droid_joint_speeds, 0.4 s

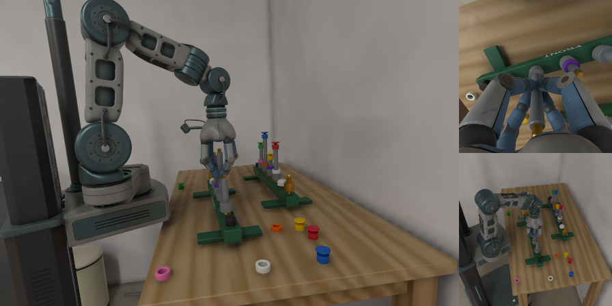R joints 113 -111 0 121 0 60 -7, 294 -163 977, 0 0 -100, 100 9 0, 10, tips 0 -12 156, 14 0 156, 0 17 156, -14 0 156. Torso joints 580. Base. Camera -64 -806 1150, 52 84 -16, 85 -53 -6

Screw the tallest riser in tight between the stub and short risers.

[0.24, -0.20, 0.13, -0.15, 0.01, 0.01, 2.05, 1.00, 0.000, 0.000, 0.000, 0.000, 0.000, 0.000, 0.000, 0.000, 0.000, 0.000, 0.000, 0.000, 0.002, 0.000, 0.000, 0.002]
